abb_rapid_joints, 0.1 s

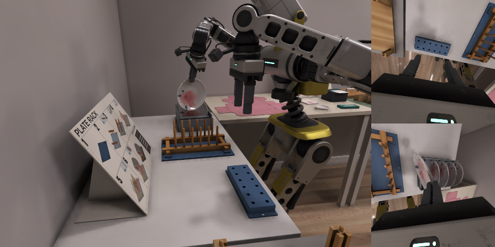R joints 126 25 -111 105 -74 102 57, 412 -158 281, 11 -44 -89, 22 -86 46, 3. L joints 98 70 -72 110 -79 112 38, 378 330 283, 0 0 -100, -8 -100 0, 61. Torso joints 402. Base. Camera 627 855 447, -16 -92 -35, -98 19 -3
T_ROB_R: MoveAbsJ [125.9,24.5,-111.0,104.7,-74.0,101.6,56.9], vmax, fine, tool0;
T_ROB_R: g_MoveTo 3.4;
T_ROB_L: MoveAbsJ [97.6,69.9,-72.2,109.6,-78.6,112.2,37.8], vmax, fine, tool0;
T_ROB_L: g_MoveTo 60.8;
Set_torso [401.9];
Set_base [0.0,0.0,0.0];

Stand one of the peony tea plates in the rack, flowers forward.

T_ROB_R: MoveAbsJ [125.4,21.7,-109.3,104.6,-78.2,98.9,46.9], vmax, fine, tool0;
T_ROB_R: g_MoveTo 0.4;
Set_base [0.1,0.0,0.0];
